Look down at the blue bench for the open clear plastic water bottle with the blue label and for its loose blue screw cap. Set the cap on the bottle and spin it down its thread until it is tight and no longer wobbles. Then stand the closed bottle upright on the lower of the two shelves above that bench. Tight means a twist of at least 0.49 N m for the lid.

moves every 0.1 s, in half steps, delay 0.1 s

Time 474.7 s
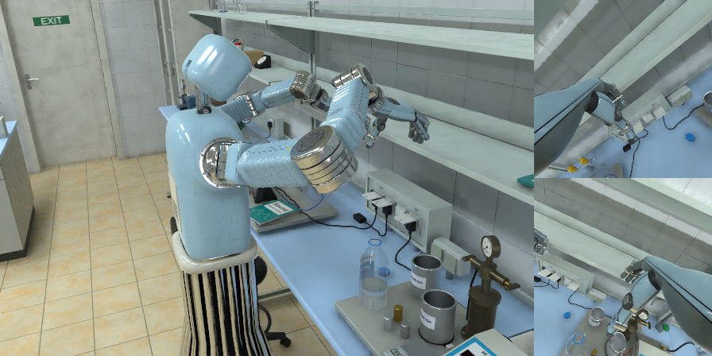C522 R577601547488594530593500538108t516523626i525655627m507655627r489656622l472656603e520573449 L565624629500600500405500468066t516455628i525374627m506373627r489372622l473369606e481601672

R510590491524500511500 L515600469500510500500t500495500i500499500
R508590490524500509500 L517598470498510499500t500498500i500499500
R507592487524500509500 L518598473498508499500t500498500i500499500m500499500
R504592489526500511500 L520600475500508500500
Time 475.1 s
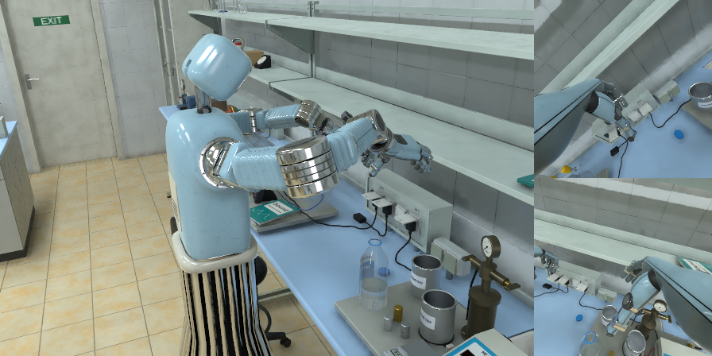C522 R579620546480586546592500539108t516523626i525655627m507655627r489656622l472656603e514575445 L569646623500600500403500474061t516451628i525374627m506373627r489372622l473369606e482616669

R503590491526500511500 L521600478500508500500
R501590492528500512500 L523600478501508498500
R499590491528502512500 L524600481501506498500e502550477
R496590492528500512500 L526600482500504500500e505546474
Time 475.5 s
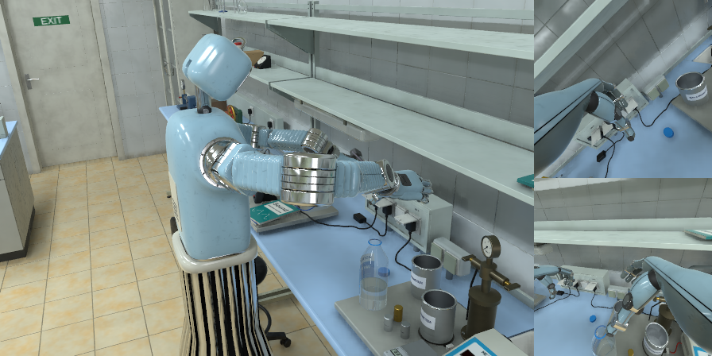C522 R579639545473573563592500539108t516523626i525655627m507655627r489656622l472656603e515582444 L574668618500600500402500480061t516450628i525373627m506373627r489372622l473369606e482628664

R496590494528500512500 L529600485e506548470
R498588495528500512500 L530600487501502498500
R498588495528500512500e510584501 L529600489e500530481
R496586499526500511500 L531598492499498497500e509546457
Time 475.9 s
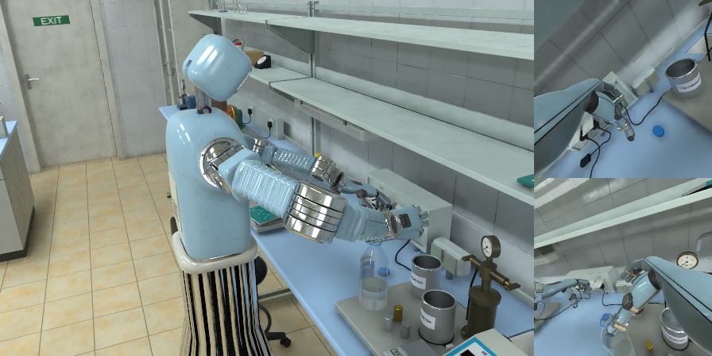C522 R578658545466555577591500540108t516523626i525655627m507655627r489656622l472656603e518599444 L580691614500600500402500482061t516450628i525373627m506373627r489372622l473369606e484637657

R493590502525500513500 L534598495e509556446
R494588504528500512500 L531600496500494500500e514550443
R494584504526500511500 L532594499501492498500e518540443
R494574504522500510500 L530582500501492498500
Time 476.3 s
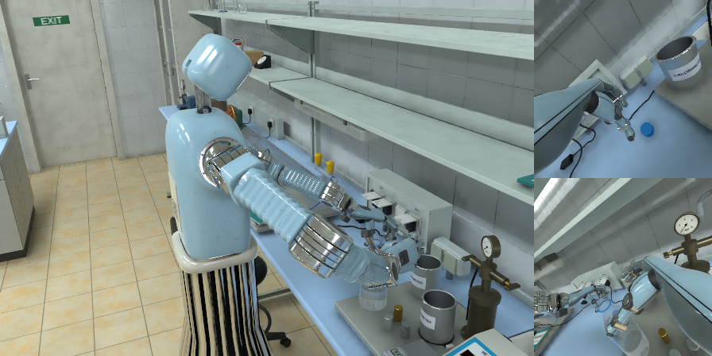C522 R576677545461535586591500541108t516523626i525655627m507655627r489656622l472656603e520618448 L587712613499600500402499479061t516450628i525373627m506373627r489372622l473369606e488647645

R496544505513502507500 L517548500
R497514503503502503500 L506516502
hold
L499498504
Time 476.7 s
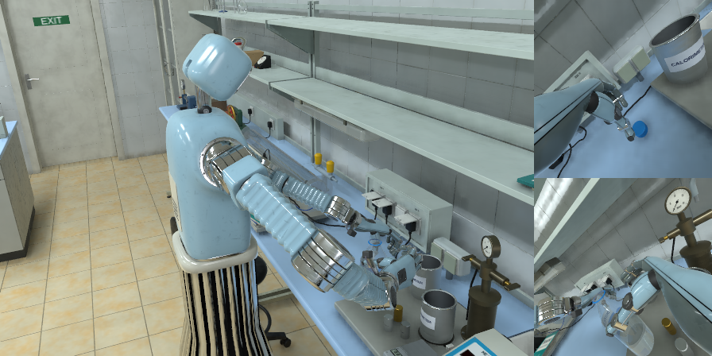C522 R576682546461528588591500541108t516523626i525655627m507655627r489656622l472656603e521623451 L589719613500600500403500477061t516450628i525373627m506373627r489372622l473369606e489650640

R499504502500500500500 L501504503r500501500l500501500
R496524524 L506534506501498498500t500497500i500502500m500501500
R490542545 L509564510m500503500r500503500l500503500
R488546547 L507566509t500497500i500502500m500502500
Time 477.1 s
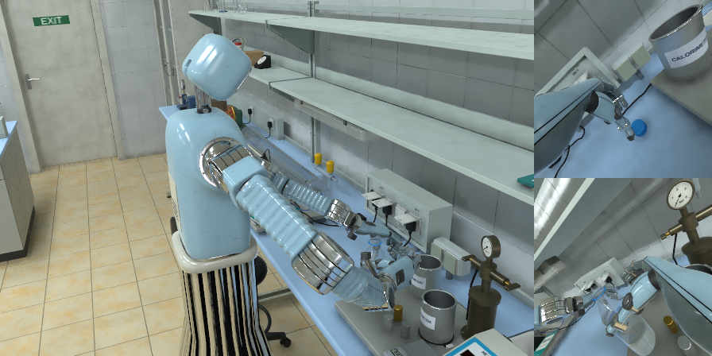C522 R575687551461528588591500541108t516523626i525655627m507655627r489656622l472656603e521629454 L590726614500600500403500476057t516448628i525375627m506374627r489373622l473370606e490652636

R486538538 L504550506t499500500m501500500
R484534533 L501540503t500497500i500503500m500501500
R484534533t500504500i500496500m500496500r500496500l500498502 L498536499t500499500i500501500
R486534533t500503501i500497501m500499500 L497522501
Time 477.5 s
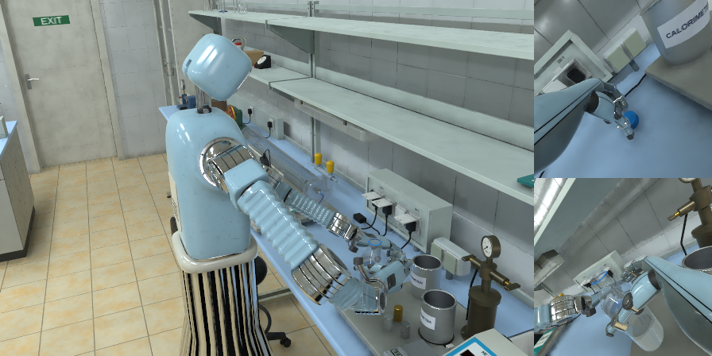C522 R571695559461528588591500541108t516524626i525654627m506654627r489655622l472655603e520638459 L591736615500600500403500476053t516446628i525377627m507375627r489375622l473372606e491655629

R487530531t500503500i500497500m500497500 Li500499500
R491518518t500503501i500498501
R496506505t500501499i500499499
Rt500502500i500498500m500499500
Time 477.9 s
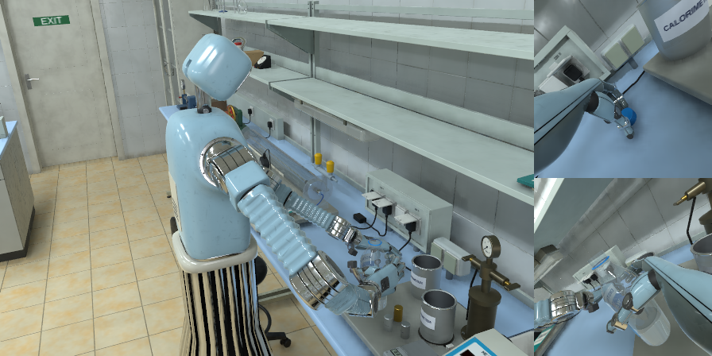C522 R570700563461528588591500541107t516528627i525651628m506652627r489652622l472654605e520642462 L591737615501600500403501476054t516446628i525376627m506375627r489375622l473372606e491656629

Rt500502499i500497499m500495500r500495500l500498501 Lt500494499i500506500m500506500r500506500l500506500
Rt500505502i500488500m500488500r500488500l500489501 Lt500488499i500512500m500512500r500512500l500512500
Rt500509502i500488500m500488500r500488500l500487501 Lt500488499i500512500m500512500r500512500l500512500
Rt500513501i500488500m500488500r500488500l500489499 Lt500490501i500512500m500512500r500512500l500512500
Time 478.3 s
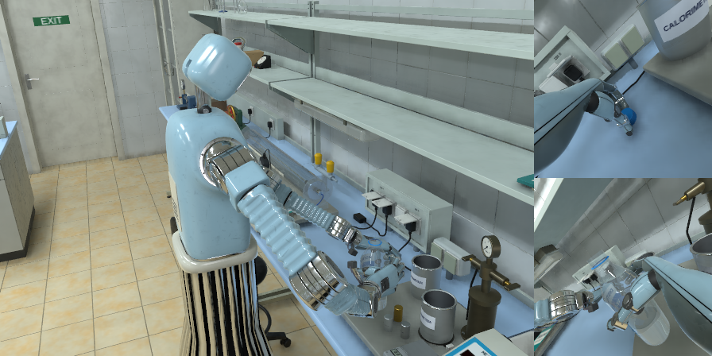C522 R570700563461528588591500541091t516532628i525640627m506641627r489641622l472643607e520642462 L591737615501600500403501476035t516437627i525385627m506386627r489386622l473383606e491656629

Ri500495500m500495500r500495500l500495499 L501500498t500497501i500501500m500499500r500503500l500503500
Ri500495500m500501500r500499500l500496499 Lt501493499i499504499m500499499
Rt500502499i500499500m500499500r500499500l500495500 Lt501487497i499507498m500501499
Rt500504501i500494500m500495500r500499500 Lt501486497i499509498m500504499
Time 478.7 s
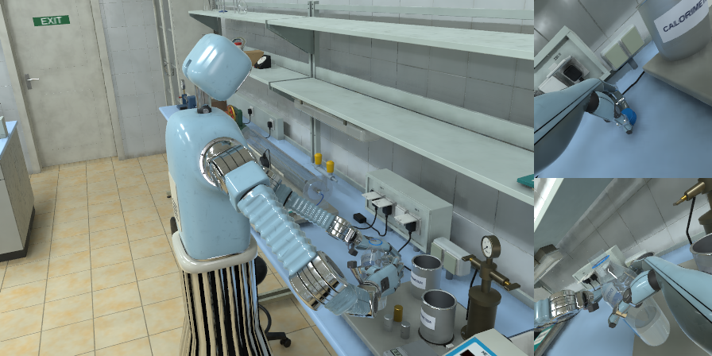C522 R570700563461528588591500541088t516535627i525639627m506641627r489640622l472636606e520642462 L591737615501600500403501476034t516435627i525385627m506385627r489389622l473386606e491656629

Rt500508502i499488501m500491500l500499500 Lt501484497i499514498m500508499r500504500l500503500
Rt500512502i499485502m500490501r500497501l500499500 Li498515498m500509499r500505500l500505500
Rt500512501i499487501r500497501
Rm500492500 Lt502485497
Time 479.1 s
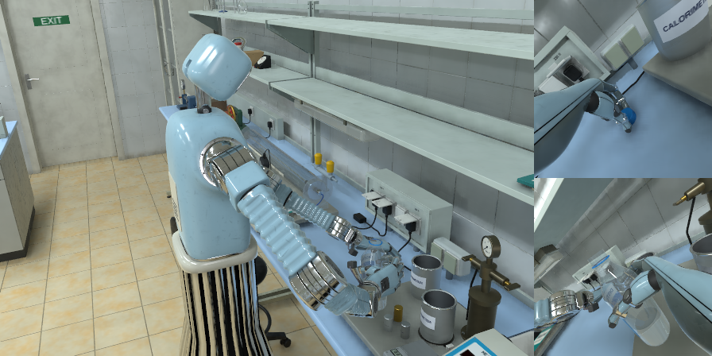C522 R570700563461528588591500541085t516536629i525636627m506638627r489639622l472635606e520642462 L591737615501600500403501476032t515434627i525385628m506386628r489393622l473390606e491656629

Rl500499501
hold
hold
L500462500e497486531
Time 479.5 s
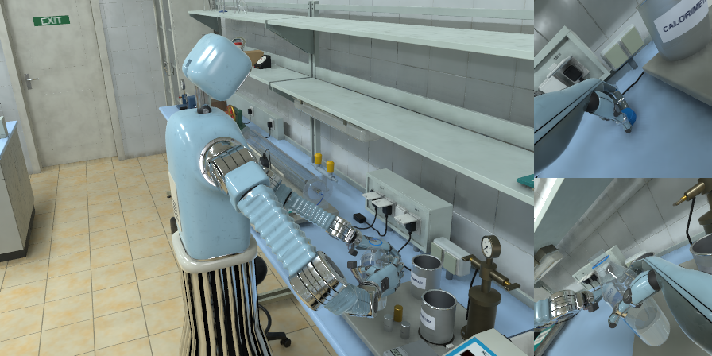C522 R570700563461528588591500541085t516536628i525636627m506638627r489639622l472635606e520642462 L591737615501600500403501476032t515434627i525385628m506386628r489394622l473391606e491656629

L499424497e496476554
L496404492e495472556
L495400483e498472546
L495398477e506470536
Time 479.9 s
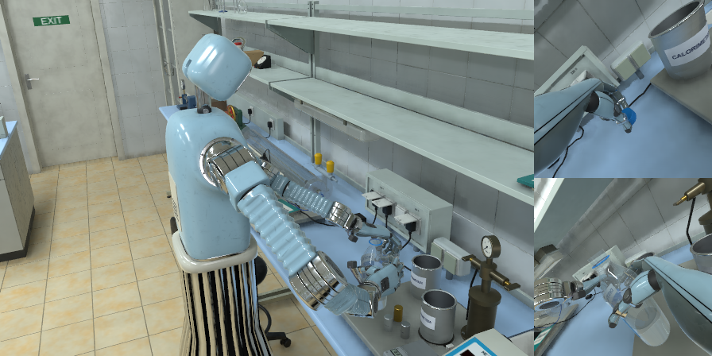C522 R570700563461528588591500541085t516536628i525636627m506638627r489639622l472635606e520642462 L591718613501600500403501476032t515434627i525385628m506386628r489394622l473391606e490650640

L496400471e512470526
L494404464499498502500e518472515
L490406458499496502500e521476506
L488408451502496501500e525478496
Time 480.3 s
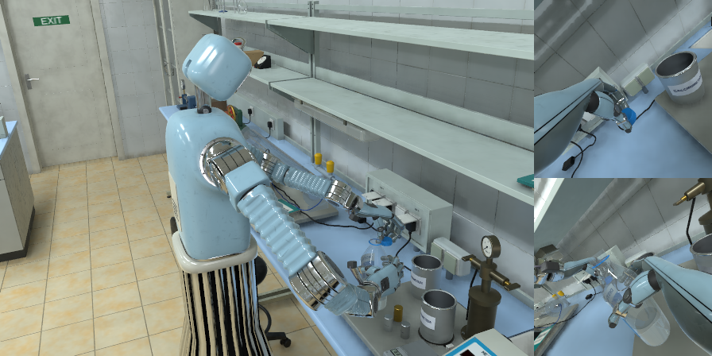C522 R570700563461528588591500541085t516536628i525636627m506638627r489639622l472635606e520643462 L589697605501600500403501474032t515434627i525385628m506386628r489394622l473391606e493645643

L488412445502496501500e531480486
L486416438499492502500e537482473
L481422434499488502500e541486462
L479426429500484500500e546486449
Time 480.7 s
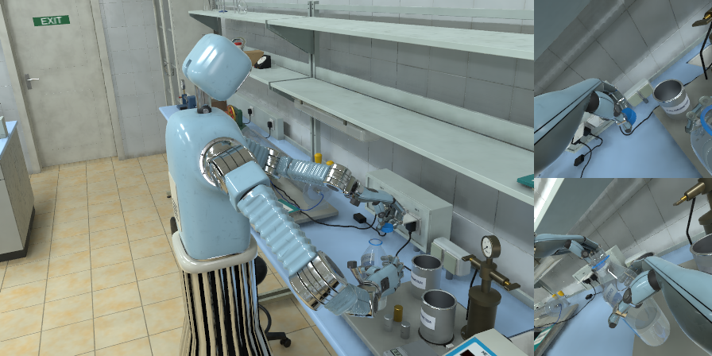C522 R570700563461528588591500541085t516536628i525636627m506638627r489639622l472635606e520643462 L586679592501600500405501468032t515434627i525385628m506386628r489394622l473391606e500641638

L476430425500480500500
L471436422501474503500
L468444423501466503500
L474462442500468500500
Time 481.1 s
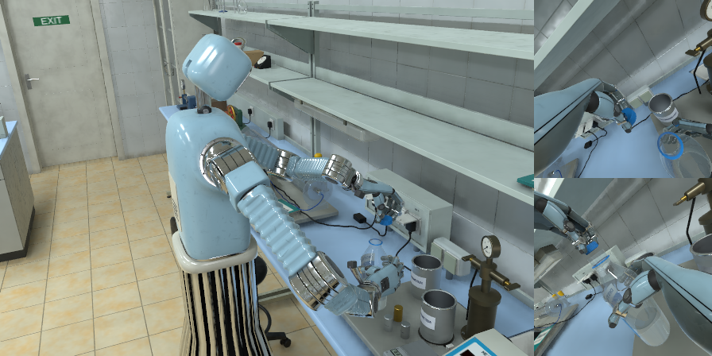C522 R570700563461528588591500541085t516536628i525636627m506638627r489639622l472635606e520643462 L580665575501600500413501450032t515434627i525385628m506386628r489394622l473391606e510639621

L482478451498478499500t503485498m500508498e542448454
L484486467499480502500e567370492
L484488486501476503500e559368489
L483490488501470503500e536408464
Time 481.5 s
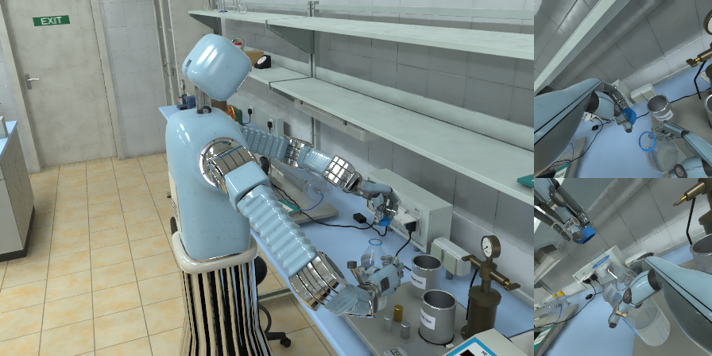C522 R570700563461528588591500541085t516536628i525636627m506638627r489639622l472635606e520643462 L576662568501600500423501436032t517434627i525385628m506386628r489394622l473391606e521619614

L477496475499462502500e530414434
L474506472499454502500e523420419
L477524475500452500500e509458410
L482530479500460500500e499488427
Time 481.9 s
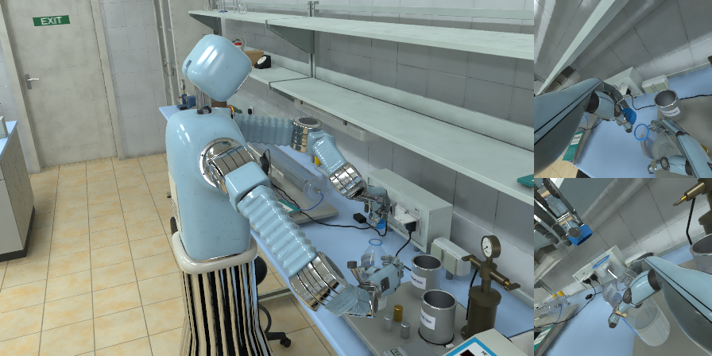C522 R570700563461528588591500541085t516536628i525636627m506639627r489639622l472635606e520642462 L571664562501600500448501414032t517434627i525385628m506386628r489394622l473391606e525606598

L491516490499480502500e498496463
hold
L499498502500500500500
Rl501500500
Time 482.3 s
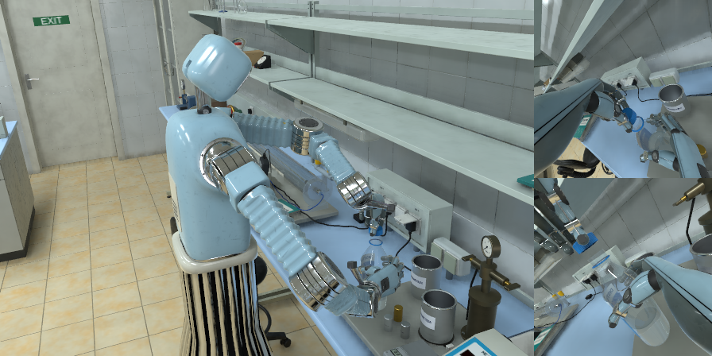C522 R570700563461528588591500541085t516536628i525636627m506639627r489639622l472635606e520643462 L570666561501600500456500410032t517434627i525385628m506386628r489394622l473391606e525605593

hold
L501504503499500502500
L504512506498500506500e500498500
L504518506497500508500e501496498
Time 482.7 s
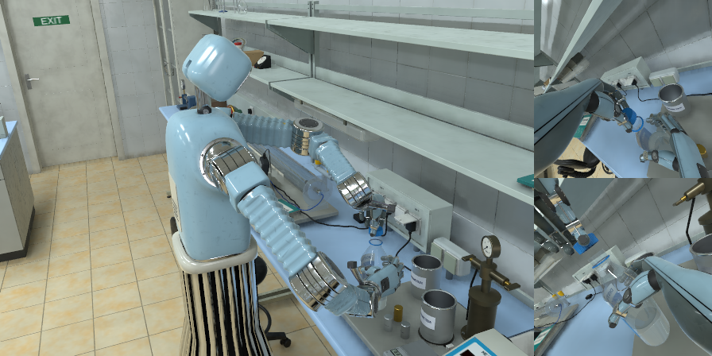C522 R570700563461528588591500541085t516536628i525636627m506639627r489639622l473635606e520642462 L571668561499600500456499410032t517434627i525385628m506386628r489394622l473391606e525605593

L503516503e501492498
L500514500e500496494
L500512500e499496496
L497512501e500494494
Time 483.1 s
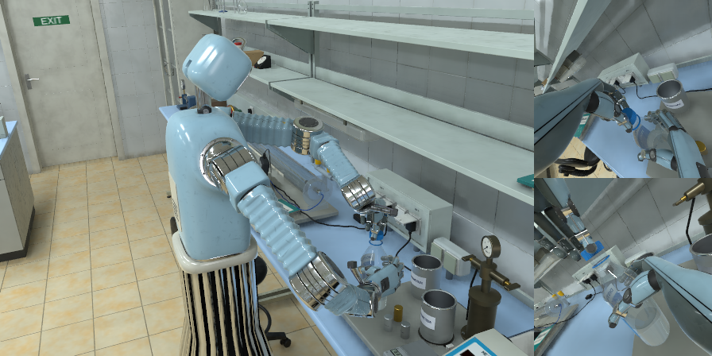C522 R570700563461528588591500541085t516536628i525636627m506639627r489639622l473635606e520642462 L571671562497600499456498410032t517434627i525385628m506386628r489394622l473391606e525604592

L499510502e500494494
L500508500e500496494
hold
hold
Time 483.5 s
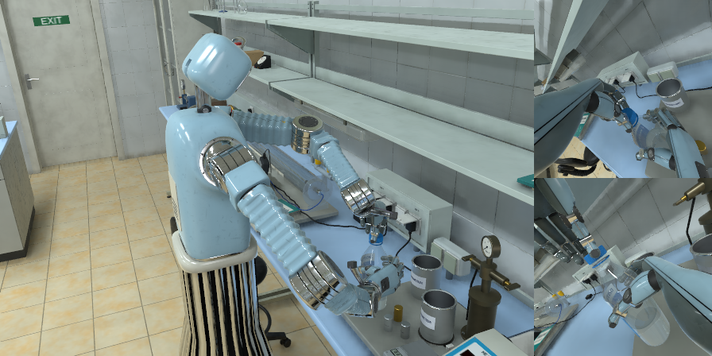C522 R570700563461528588591500541085t516536628i525637627m506639627r489639622l473635606e520642462 L571673562497600499457498410032t517434627i525385628m506386627r489394622l473391606e525603591

hold
L501502503500544500500
L501502503500588500500
L497502508499602502500e502448613
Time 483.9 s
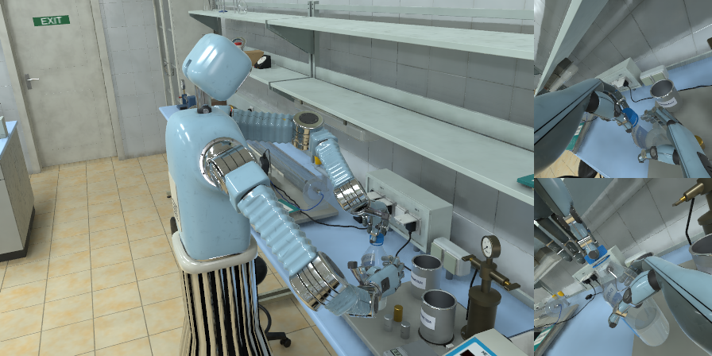C522 R570700563461528588591500541085t516536628i525637627m506639627r489639622l473635606e520642462 L571673561497600501430499428032t517434627i525385628m506386627r489394622l473391606e526599601

Rt501512501l499500500 L497504508499602502500e492444612
L499502502499604502500e480450616
L499502502499604502500e469456616
L499502504500604500500
